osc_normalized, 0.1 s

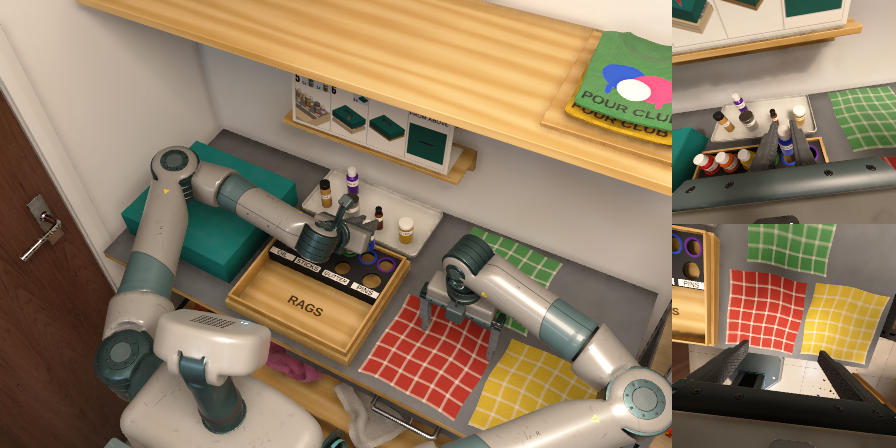R 476 -216 195, 0 0 -100, 0 -100 0, 128. L 676 101 165, 79 0 -62, 0 -100 0, 22. Base. Camera -209 -431 1404, 52 37 -77, 51 -86 -7

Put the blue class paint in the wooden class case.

[0.000, 0.000, 0.000, 0.000, 0.000, 0.000, -1.00, -0.004, 0.001, -0.040, 0.000, 0.000, 0.000, 0.69, 0.000, 0.000, 0.000]
